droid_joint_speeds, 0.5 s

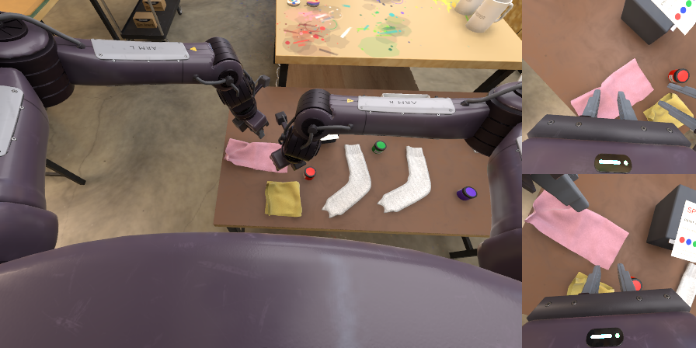R joints 81 30 -101 109 -69 -33 134, 461 -61 85, 36 5 -93, 50 -85 15, 31. L joints 93 24 -111 89 -54 -1 -69, 548 38 109, 19 -21 -96, -69 -72 2, 31. Torso joints 747. Base. Camera 119 3 657, 45 2 -89, 5 -100 0

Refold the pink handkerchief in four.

[-0.11, -0.08, 0.08, -0.19, -0.08, 0.01, 0.44, 0.72, -0.16, -0.47, 0.08, -0.50, -0.27, 0.02, 0.58, 0.71, 0.000, 0.000, 0.000, 0.000]
